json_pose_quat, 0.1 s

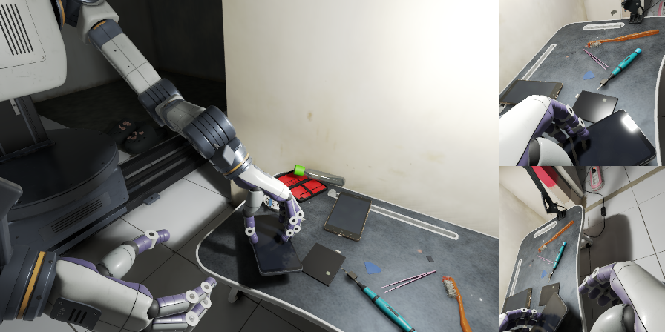R 722 -84 398, -5 93 -36, 92 -9 -38, 72, tips 15 5 125, 21 91 126, 4 93 125, -12 89 122, -27 91 109. L 741 109 294, 21 -27 -94, -74 -67 3, 50, tips 16 -15 125, 21 -71 124, 3 -87 126, -13 -85 122, -27 -78 109. Camera 931 -235 692, -48 70 -53, 82 57 0
{"right": {"position": [0.722, -0.084, 0.398], "rotation": [0.485, -0.679, -0.466, -0.294], "gripper": 0.072, "thumb": [0.015, 0.005, 0.125], "index": [0.021, 0.091, 0.126], "middle": [0.004, 0.093, 0.125], "ring": [-0.012, 0.089, 0.122], "little": [-0.027, 0.091, 0.109]}, "left": {"position": [0.741, 0.109, 0.294], "rotation": [0.082, 0.902, -0.395, 0.152], "gripper": 0.050, "thumb": [0.016, -0.015, 0.125], "index": [0.021, -0.071, 0.124], "middle": [0.003, -0.087, 0.126], "ring": [-0.013, -0.085, 0.122], "little": [-0.027, -0.078, 0.109]}}

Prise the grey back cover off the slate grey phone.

{"right": {"position": [0.720, -0.072, 0.399], "rotation": [0.522, -0.663, -0.435, -0.314], "gripper": 0.058, "thumb": [0.015, 0.017, 0.125], "index": [0.021, 0.084, 0.126], "middle": [0.004, 0.089, 0.125]}, "left": {"position": [0.738, 0.109, 0.318], "rotation": [0.154, 0.888, -0.386, 0.197], "gripper": 0.035, "thumb": [0.016, -0.029, 0.122], "middle": [0.004, -0.078, 0.125], "ring": [-0.013, -0.083, 0.122]}}
